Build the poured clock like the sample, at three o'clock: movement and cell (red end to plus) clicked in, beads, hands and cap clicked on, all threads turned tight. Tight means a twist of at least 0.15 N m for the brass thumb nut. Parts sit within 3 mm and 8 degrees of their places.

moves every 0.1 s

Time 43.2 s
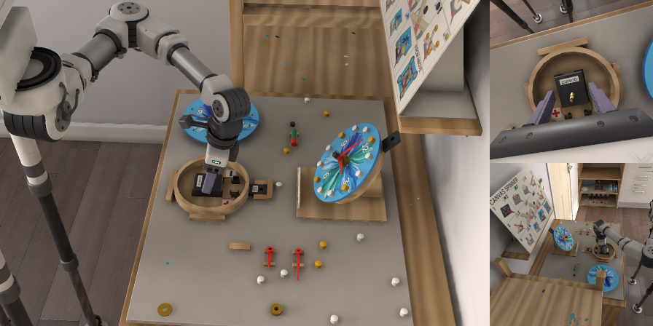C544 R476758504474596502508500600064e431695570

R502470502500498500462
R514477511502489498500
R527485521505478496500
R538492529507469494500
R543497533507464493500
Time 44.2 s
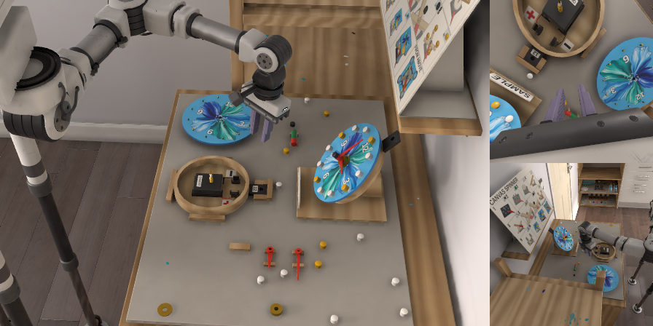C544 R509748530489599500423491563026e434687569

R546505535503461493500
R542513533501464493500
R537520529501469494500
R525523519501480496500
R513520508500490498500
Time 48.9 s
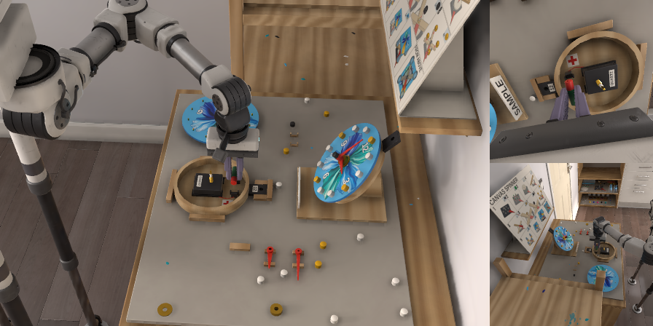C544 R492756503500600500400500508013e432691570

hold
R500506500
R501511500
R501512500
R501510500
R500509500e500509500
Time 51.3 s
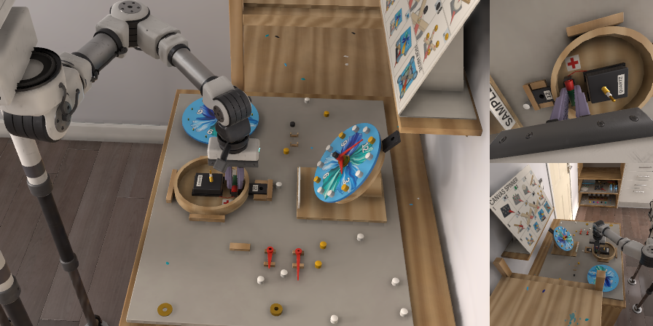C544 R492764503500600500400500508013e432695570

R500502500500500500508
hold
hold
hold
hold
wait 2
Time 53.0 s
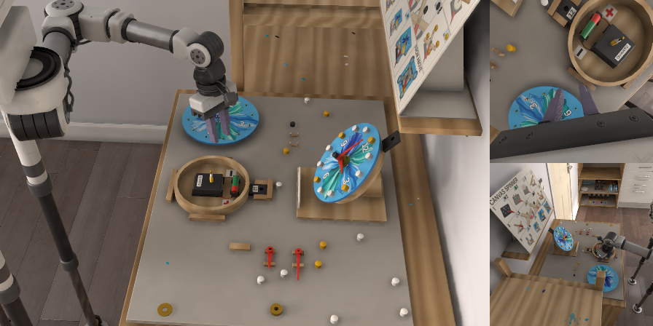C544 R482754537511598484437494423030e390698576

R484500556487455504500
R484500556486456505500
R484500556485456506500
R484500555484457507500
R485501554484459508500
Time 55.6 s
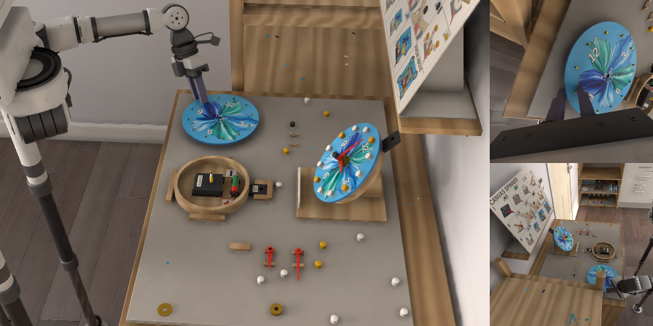C544 R469764580526590464552456427020e370708570

hold
hold
hold
R500500500501501500500
hold
hold
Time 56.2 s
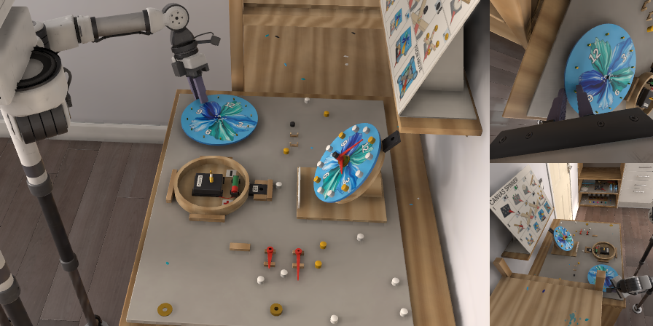C544 R469763580526590464552456427019e370707570

R500490500
R500478499
R502464495501503500500
R504458489501507500500
R508459479502512500500
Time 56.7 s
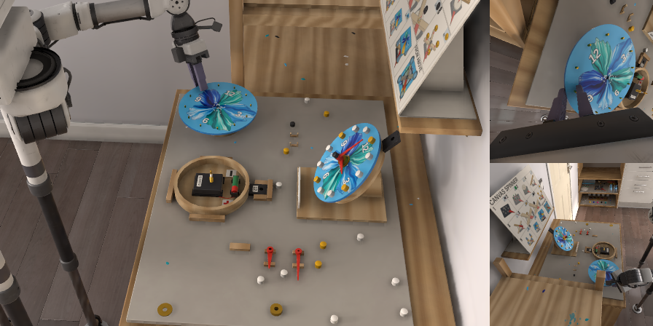C544 R470749578523591465547458423019e370701571

R512466469503518501500
R515476460503523501500
R517485454503527501500
R518493450502529501500
R518497449501531502500
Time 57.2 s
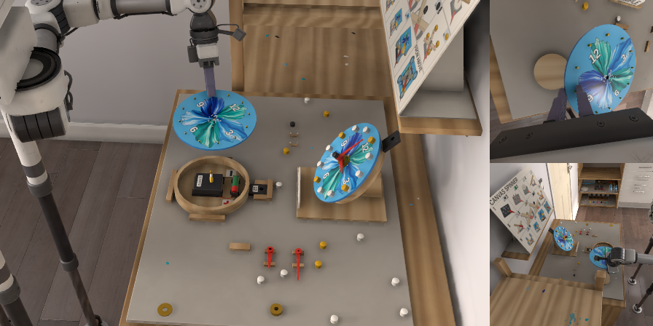C544 R478740556505593464510463407019e383693575

R518500449500531502500
R518501449499531501500
R518503449497530501500
R518505451495528501500
R516512456495526502500
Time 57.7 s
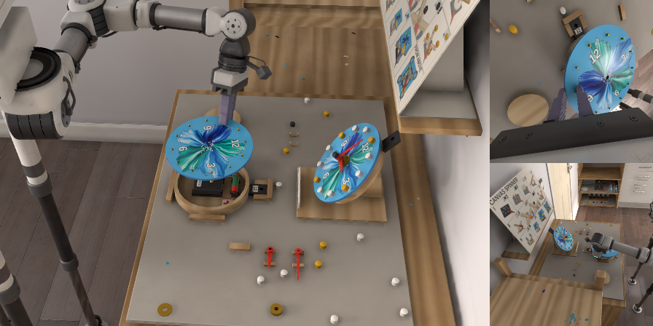C544 R487742531483592463463460416019e408693576

R514519463495522501500
R509521476496514501500
R504518489498506500500
R501511497
hold
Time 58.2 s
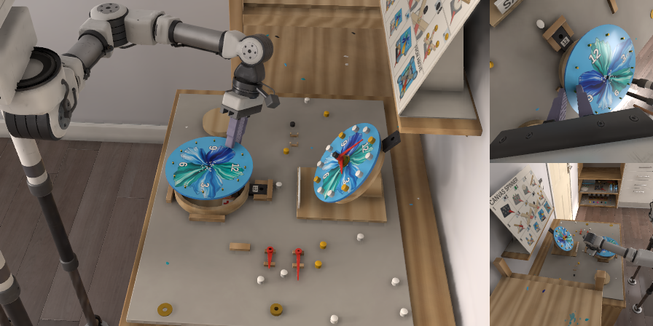C544 R491750522476590464449456426019e420699574

hold
hold
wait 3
R500501500500498501500
R499503499499496501500
R499505499
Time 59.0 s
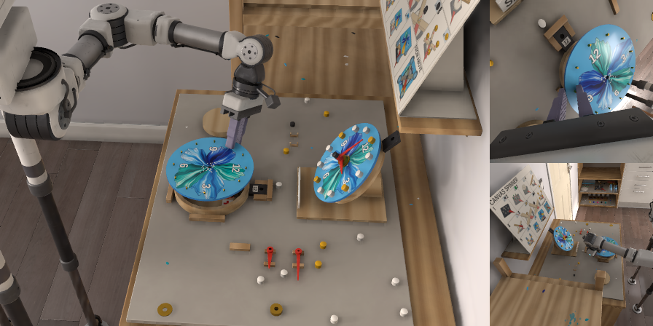C544 R490751522476590463451456424019e419699574

R500506499
R501506500500500500500
R500505500
R499503500
hold
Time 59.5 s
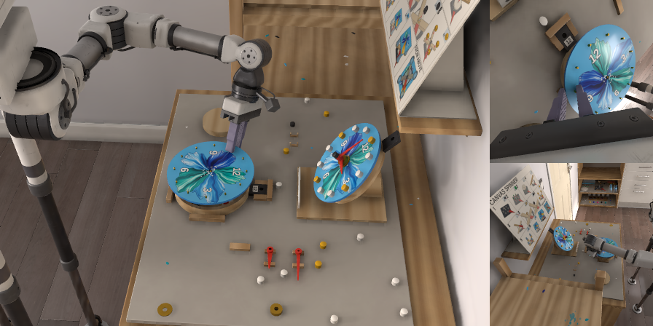C544 R490753522477590463452456424019e419700574

hold
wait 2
R501501500500499500500
R501503500
R500505500
R500507500
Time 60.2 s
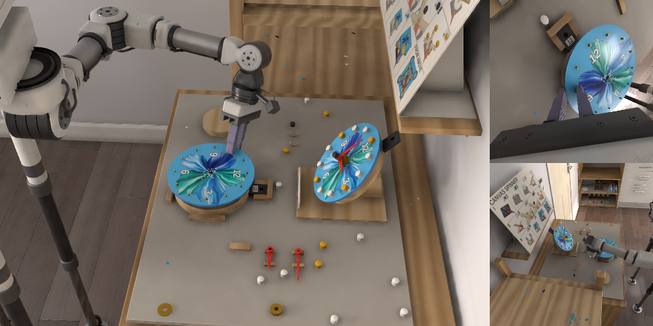C544 R490755522477590463453456423019e419701574

R500508500
R500508500
R500505500
hold
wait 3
R500503500
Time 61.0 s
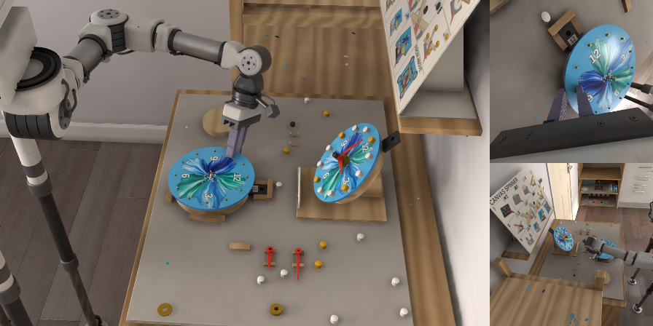C544 R491758522477590463453456423019e419702574

R500506500
R500507500
R500506500
hold
hold
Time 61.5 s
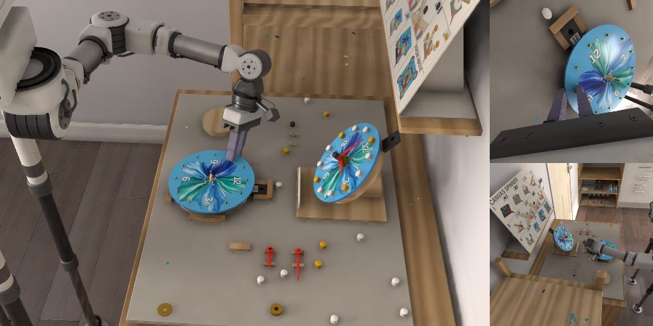C544 R491760522477590462453456424019e419704573

hold
R500500500500500500510
R500501500500500500508
Re499503500
R500500500
hold
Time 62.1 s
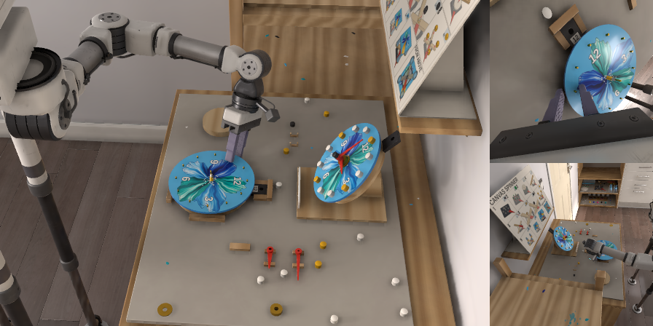C544 R491761522477590462453456424027e419705573

hold
hold
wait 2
R501489498
R504478495501501499497
R513473484502506496500
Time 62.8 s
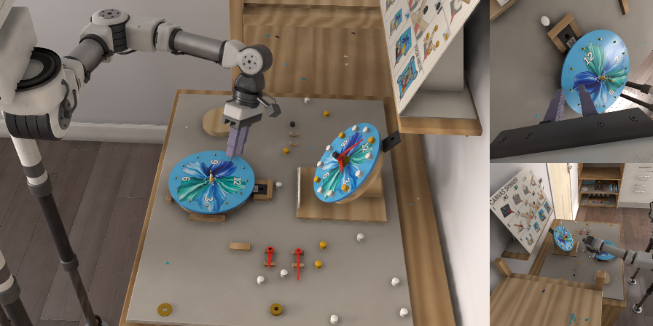C544 R492755521478590464451457424027e419702573

R522476472502510493500
R529484461503514491500
R533491457504515490500
R535497455505516490500
R536500455505517490500
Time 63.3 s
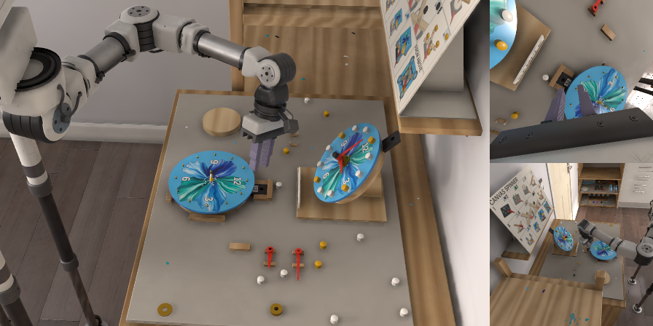C544 R507749501484596475428472437024e439697567

R536501454506517490500
R536501454506517491500
R536500454506517492500
R536501454507518492500e545494460
R536502455507518492500e542495456
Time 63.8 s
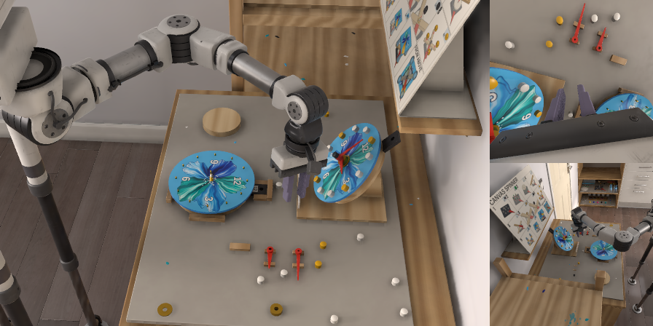C544 R526750478493599490409489460024e463693549

R534506456507517493500
R532513460506515494500
R527521465506513495500
R518523478504509497500
R509521490502504498500
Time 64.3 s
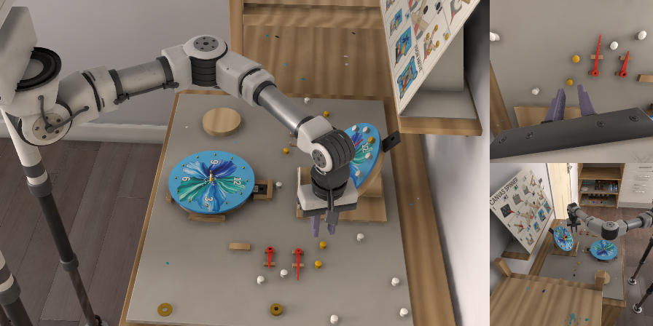C544 R539758462499600500402499481024e479693529

R503513498
hold
hold
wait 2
R500507500
R500514500
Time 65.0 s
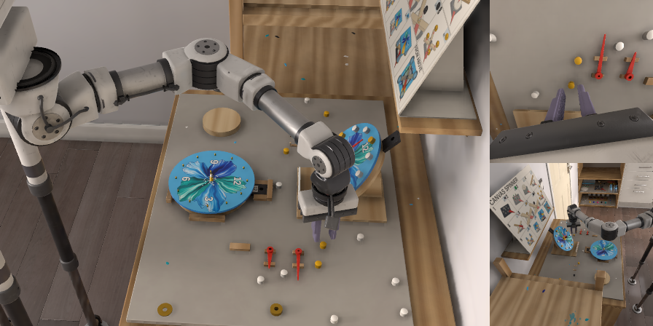C544 R540761461500600500402500481024e479695528

R500517500
R500515500
R500510499
R500505500
R500502500
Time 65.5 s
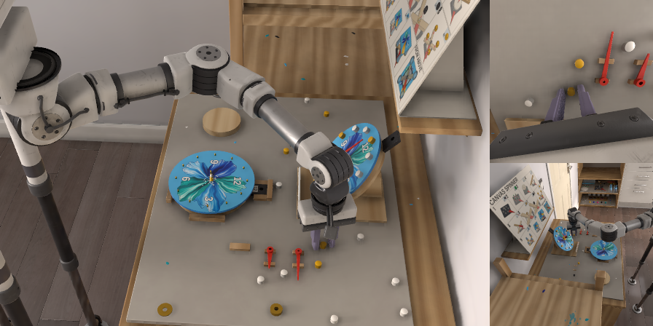C544 R540767461500600500402500481024e479698527

hold
R500500500500501500476
hold
R500500500500500500500
hold
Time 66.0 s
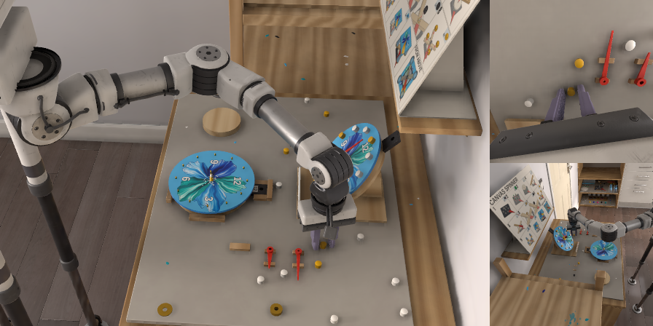C544 R540767461500600500402500482024e479698527

hold
hold
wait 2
R499488501
R496475503
R488466513
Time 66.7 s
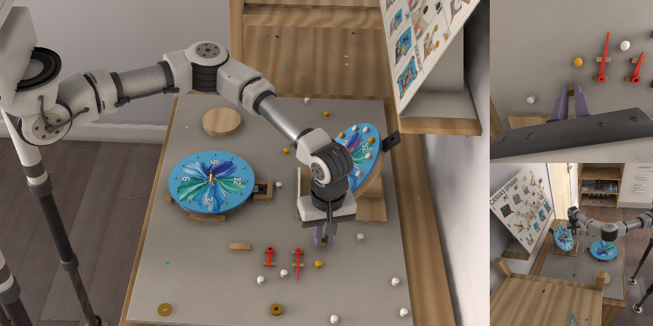C544 R539763462500600500402500482013e479696528

R478467523
R469475533
R463485538
R460494542e464499544
R458499544
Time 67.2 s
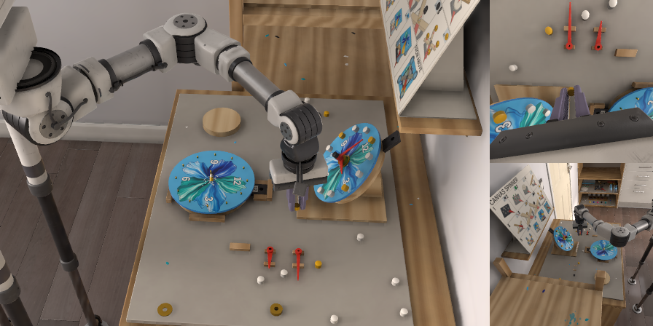C544 R523752478501600500402501482013e465690547

R458501544
R458500544
R460503542
R464506538
R474509527
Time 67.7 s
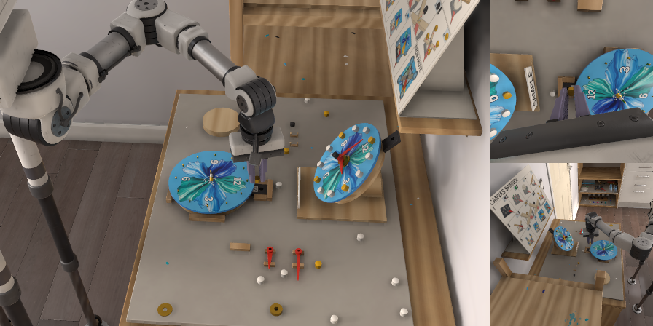C544 R503753498500600500402500481013e442690565

R485510515
R494507506
hold
hold
R500500500
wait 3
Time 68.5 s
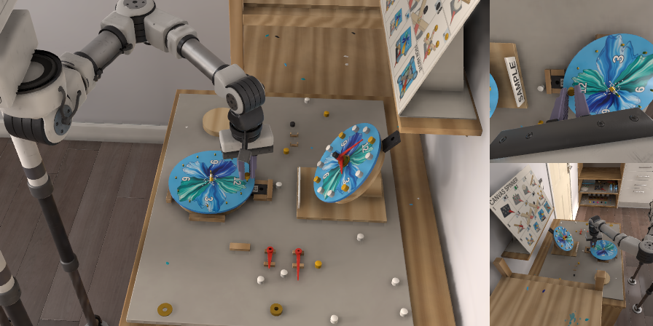C544 R499755503500600500402500481013e437691568

R500503501
R500505502
R501506502
R501506501
R500507500
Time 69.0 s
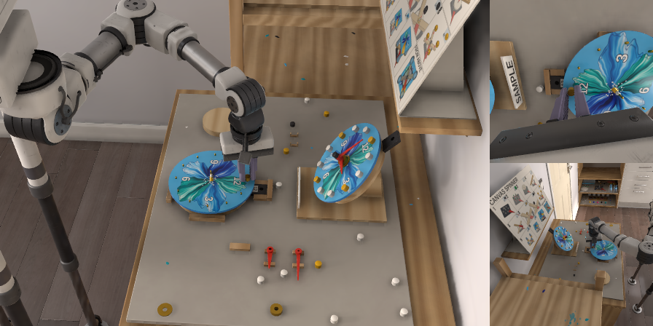C544 R499758503500600500402500481013e437692568

R500507499
R500507500
R500507500
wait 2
R500504500
R500501500
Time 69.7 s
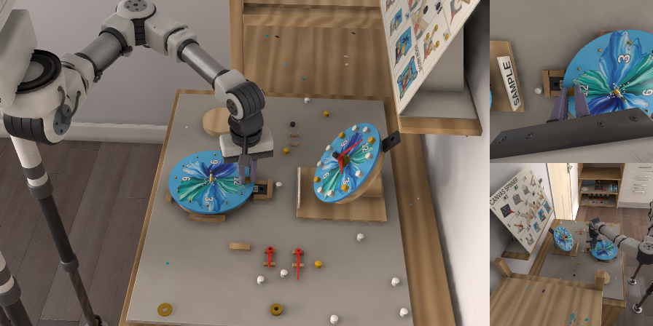C544 R499759503500600500402500481013e437693568

R500499500
R500497500
hold
hold
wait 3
R500501500
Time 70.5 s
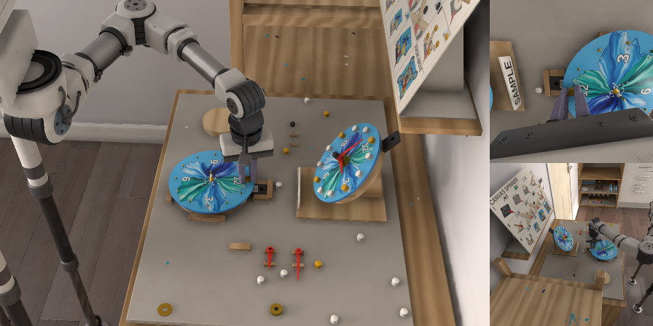C544 R499759503500600500402500481013e437692568

R500502500500500500511
hold
hold
hold
hold
hold
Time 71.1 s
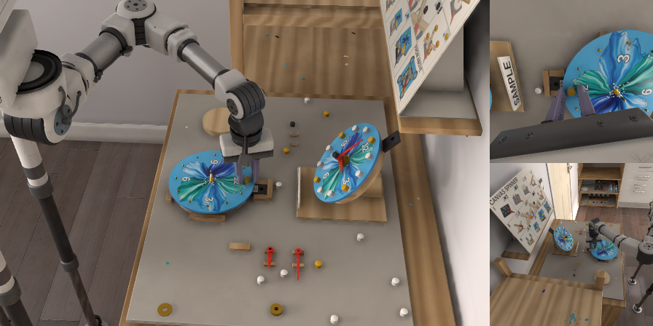C544 R499759503500600500402500481024e437693568

R500493499
R502487495
R509486481
R516490465
R522494453
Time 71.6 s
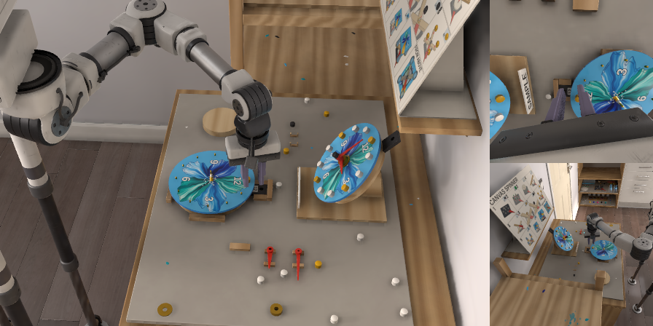C544 R503754494500600500402500481024e444690564

R524497448
R525498446
R525499445
R525500445
R526500445
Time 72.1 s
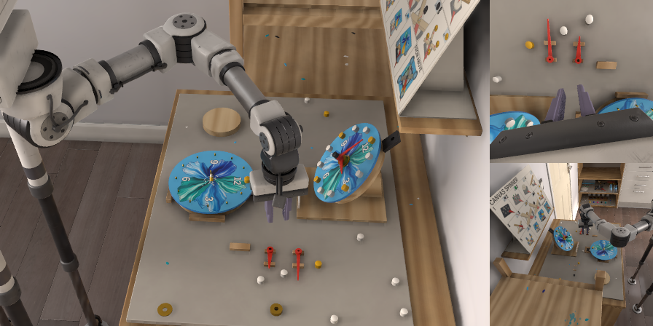C544 R516753467500600500402500481024e467690545

R526500445
R526500445
R525501446
R525500446
R525501446
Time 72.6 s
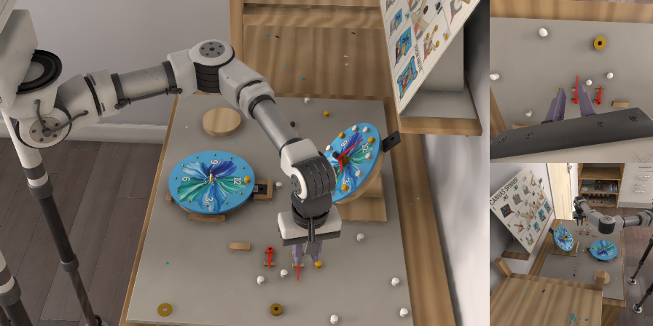C544 R530753439500600500402500481024e483690519

R525502446
R524506449
R522510454
R516515467
R510516482
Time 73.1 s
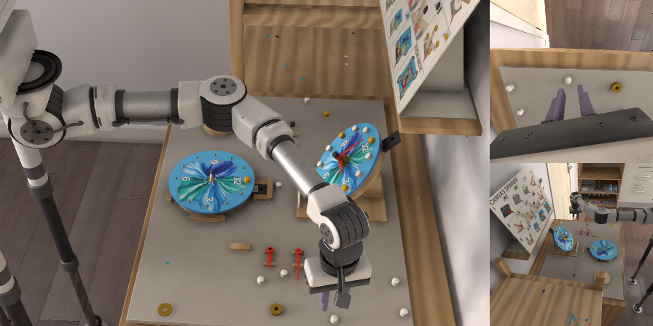C544 R540758417500600500402500481024e489693492

R505511494
hold
hold
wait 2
R501508500
R501515499
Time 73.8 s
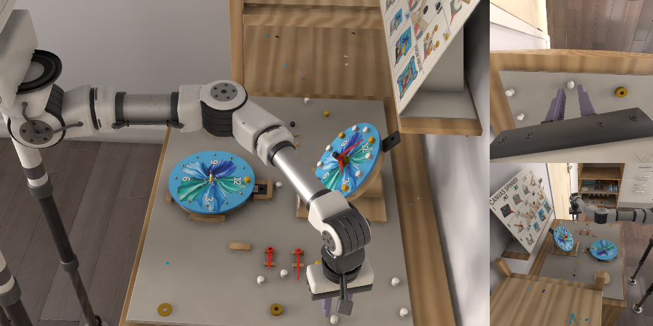C544 R541761416500600500402500481024e489695490

R501517499
R501513499
R500509500
R500506500
hold
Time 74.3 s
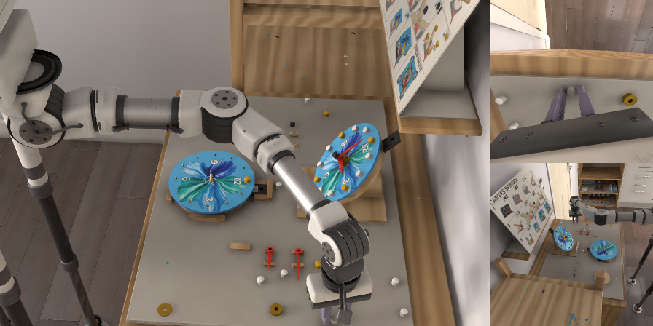C544 R541767416500600500402500481024e489698489

R500501500
R500500500500500500476
hold
hold
hold
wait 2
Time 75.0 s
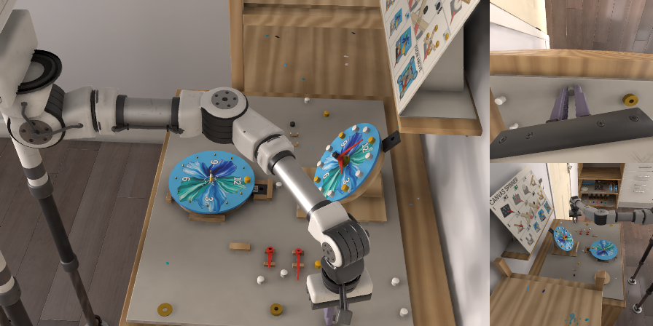C544 R541767416500600500402500481013e489698489

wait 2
R499489501
R497477504
R492468514
R485467525
R479475536
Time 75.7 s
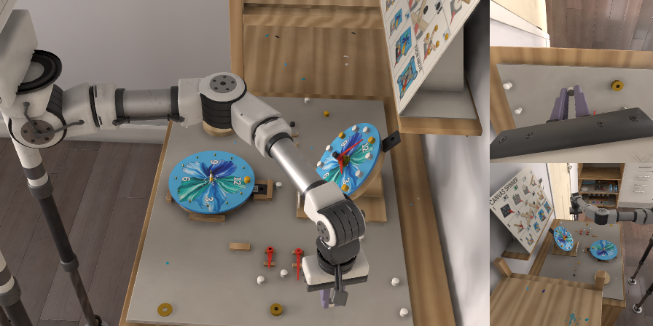C544 R538756421501600500402501481013e489692497

R475484544
R473493548
R472497550
R470500550
R470501551
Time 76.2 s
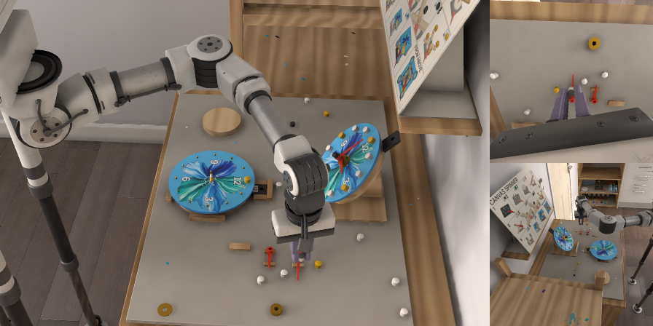C544 R524752444501600500402501481013e481688524

R471501551
R471501551
R471500550
R471500550
R471501550
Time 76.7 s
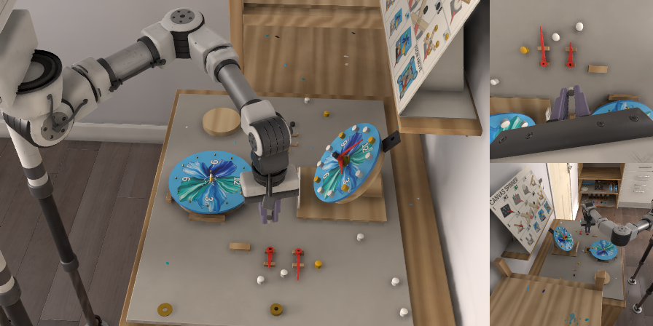C544 R509752470501600500402500481013e464686548

R471502550
R473504548
R476505543
R483508530
R490510516
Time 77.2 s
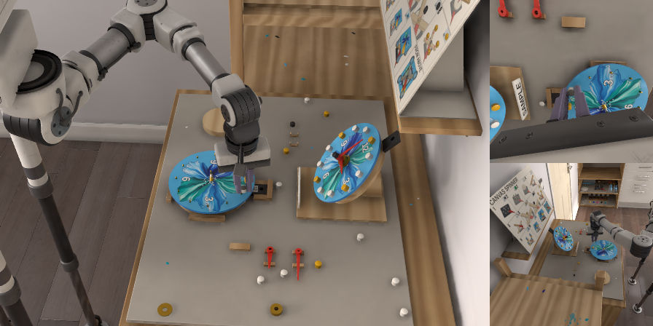C544 R496754491500600500402500481013e443686564

R496507506
R499503502
hold
hold
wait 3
R501502500
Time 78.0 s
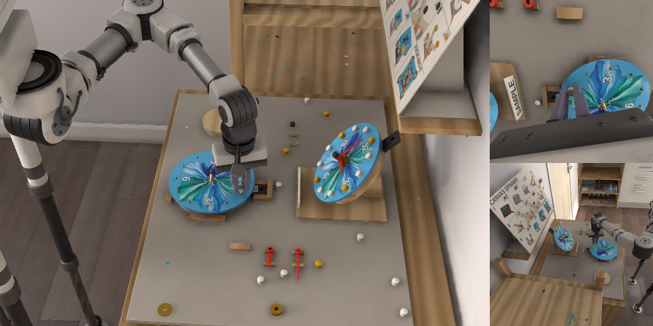C544 R495756493500600500402500481013e442687565

R502504501
R501505501
R500505500
R500506500
R500507500
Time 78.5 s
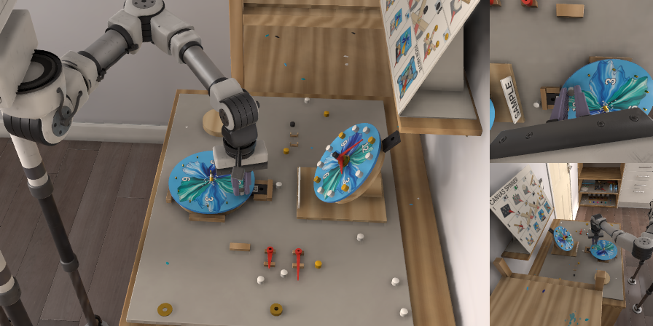C544 R496759493500600500402500481013e442688565

R500507500
R500507500
R500507500
hold
R500504500
R500501500
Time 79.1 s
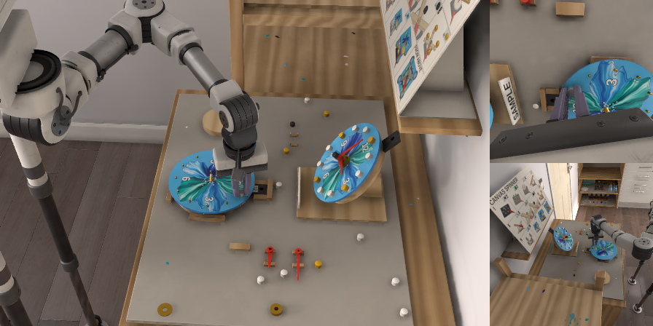C544 R496759493500600500402500481013e442689565

R500499500
R500497500
hold
R500498500
hold
hold
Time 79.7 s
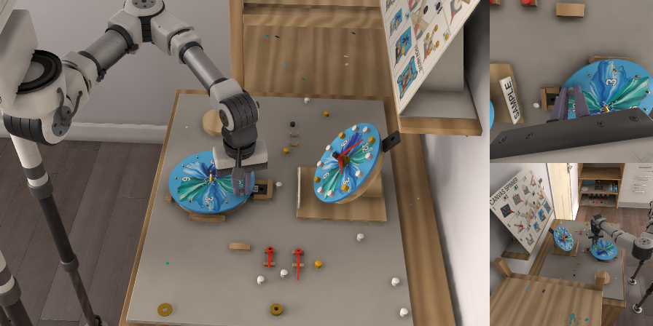C544 R496759493500600500402500481013e442688565

hold
R500501500
R500502500500500500511
R500502500
hold
hold
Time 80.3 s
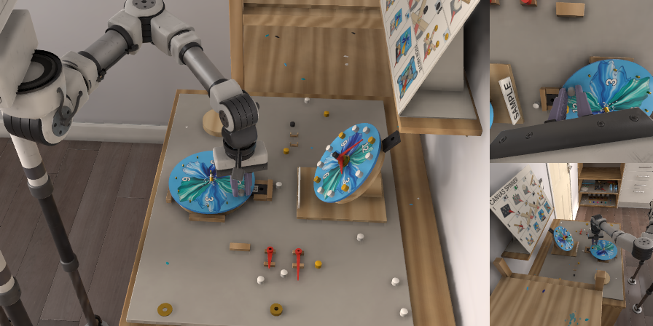C544 R496759493500600500402500481023e442689565

hold
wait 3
R500494499
R502488496500497500500
R507486483500488500500
R514488469500477500500
